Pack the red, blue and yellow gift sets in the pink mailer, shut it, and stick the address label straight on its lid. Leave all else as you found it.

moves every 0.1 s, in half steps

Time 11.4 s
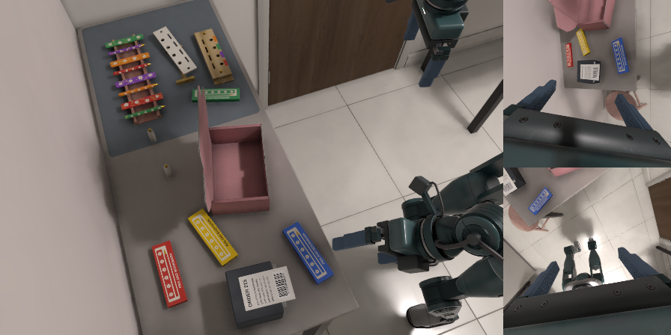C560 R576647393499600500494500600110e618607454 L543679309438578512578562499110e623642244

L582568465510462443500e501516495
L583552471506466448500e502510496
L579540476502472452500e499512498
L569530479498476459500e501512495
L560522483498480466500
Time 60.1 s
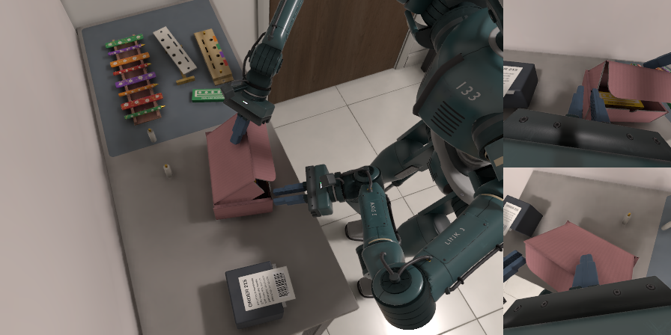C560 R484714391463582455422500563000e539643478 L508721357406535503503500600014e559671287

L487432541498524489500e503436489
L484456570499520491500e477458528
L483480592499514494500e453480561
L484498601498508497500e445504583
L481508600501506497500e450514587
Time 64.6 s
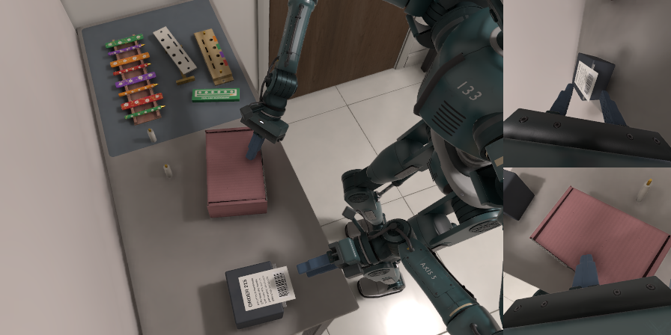C560 R493734392462581454422499563000e537655479 L523729314412543480541590513050e596670263

L499502494e505500497
hold
L497502499
L497502499500500500500
hold
R499514503 L490506499
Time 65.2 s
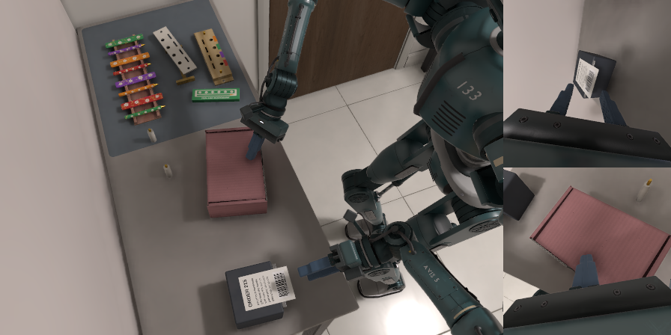C560 R493734392462581454422500563000e537655479 L524729313412542479541591510050e597671262

R499494505 L476512496e495510503
R488476519 L465518493e493516504
R470460539 L464520491e484510508
R458460554 L465518493
R455466560 L468514494
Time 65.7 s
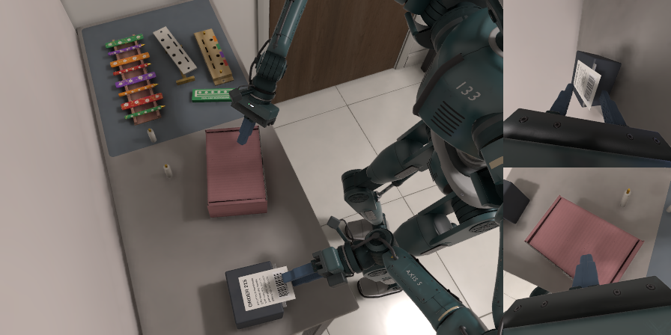C560 R486727402464582455423500563000e540650484 L514734310412543479541591510050e593673264

R459472555 L476512496
R468478543 L484508496
R479486527 L489506497500500500460
L495504499500500500460
R498500504 L499502498500500500460
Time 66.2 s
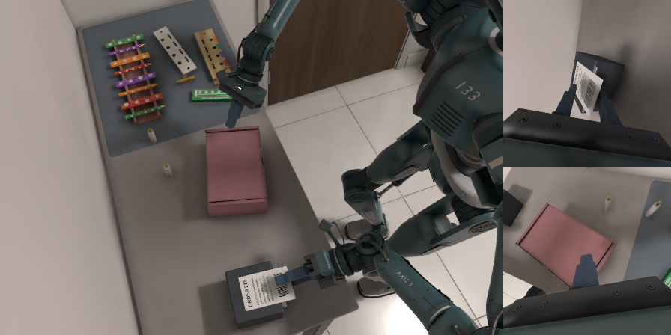C560 R480722410464582455423500563000e543650490 L511736310412542479541591510034e591674265

L500500500500500500461
hold
hold
hold
hold
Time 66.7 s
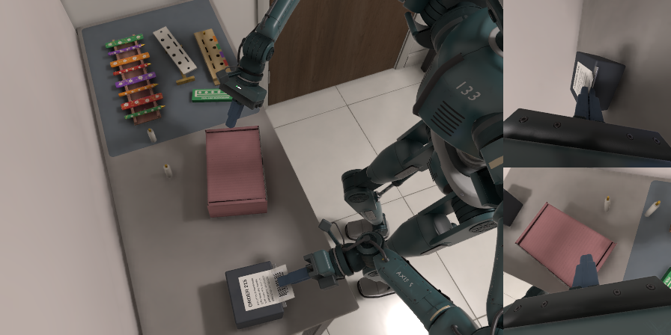C560 R480722410463582455423500563000e543651490 L511735310412542479541591509000e591674265

hold
hold
hold
L499494498501500497500
L497482499501500495500
L497466499503500493500
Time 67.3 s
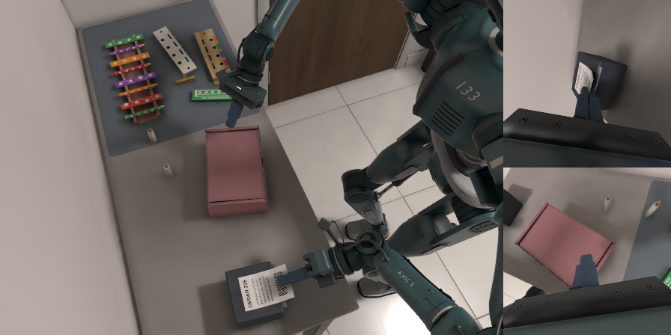C560 R480722410463582455423500563000e543651490 L511733310413545480544589510000e591672264

L498456501502500492500
L504438502502500492500
L508426514501500495500
L496438544501502495500e473478509
L480462575501504495500e424480529
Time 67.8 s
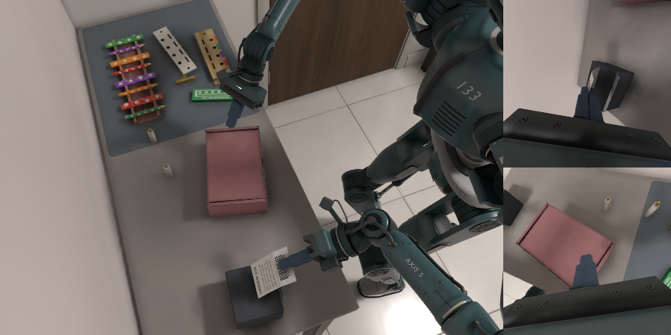C560 R480722410463582455423500563000e543650490 L510717316416551482550586511000e593666263

L469482591500504496500
R500502500 L464494599501504497500
L464500603501506497500
L463500602501506497500e409500574
L463500602501506497500e418498577
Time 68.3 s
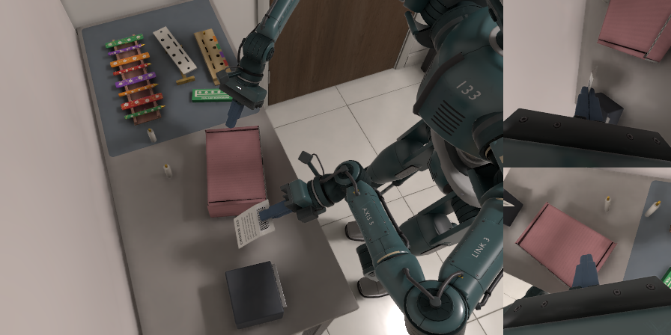C560 R480722410463582455423500563000e543650490 L500715344417553486553585509000e566665280

L463498602501506497500e428500581
L465500601501506497500
L463498602501506497500
L465500601501506497500
L465500601501506497500e461506589
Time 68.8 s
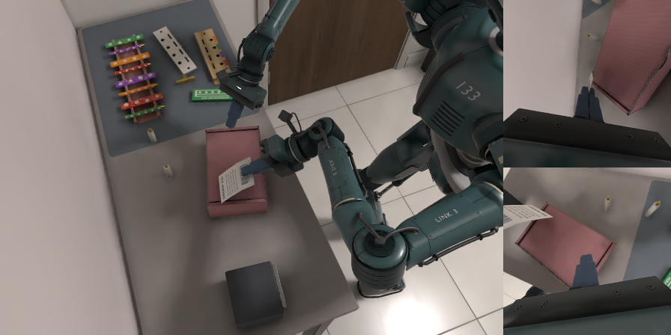C560 R480722410463582455423500563000e543650490 L490715372418556490556583506000e549667303

L469508596501506497500e467502585
Re499502498 L476518584501506497500
L493536551
R497498495 L510546517
R493508476 L517552501
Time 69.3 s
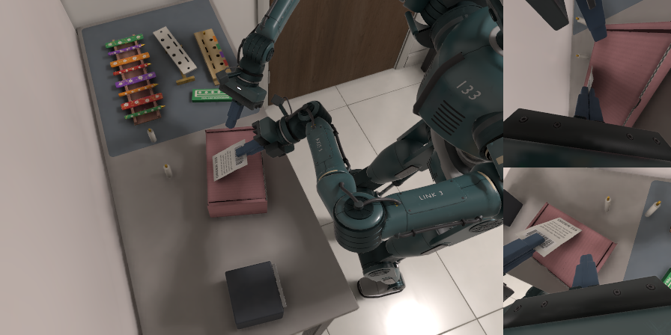C560 R479723409463582455423500563000e543650489 L487724387418557492557582505000e543671320

R484510454 L516544500
R476516433e467506434 L516536500
R472518419 L514532501
R472524423 L509524499
R477530439 L504516500
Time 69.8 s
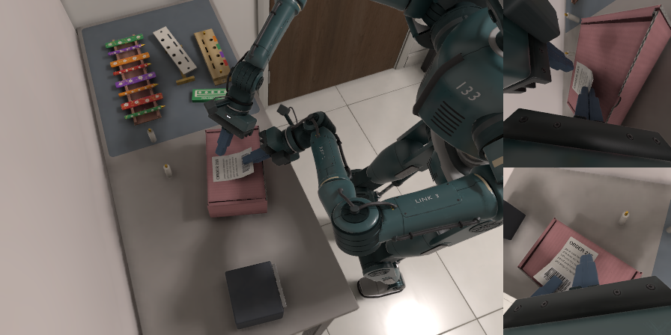C560 R473728390464582455423500563000e535654472 L491732387418557493557582505000e544677321

R487532466500500500500
R496532489 L500502500
R499526498
R500520500
R501520502
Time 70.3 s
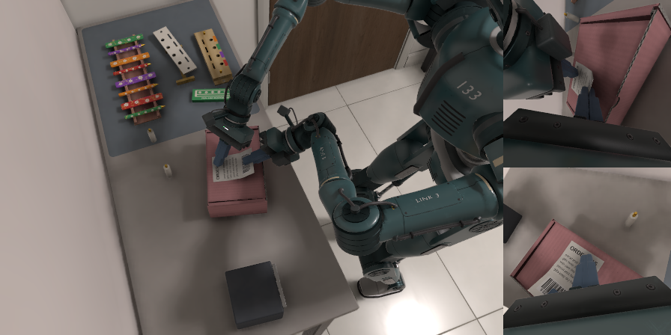C560 R472733387463581455423500563000e533659467 L491733387418557493557582505000e544677321

hold
hold
hold
L500498500502500499510
L500494500
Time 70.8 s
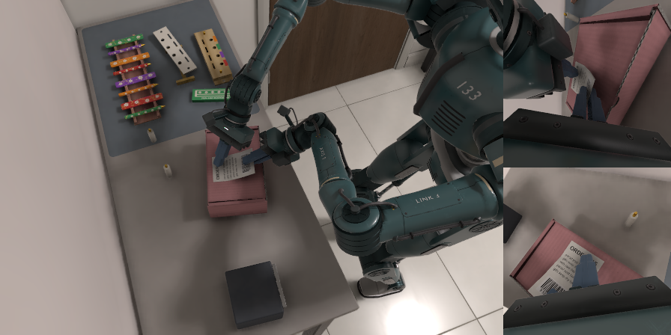C560 R472733387463581455423500563000e533659467 L491733387418557493557582505009e544678321

L510488501
L522482501499500498520
L535474495
L542470484500500500500
L538472454
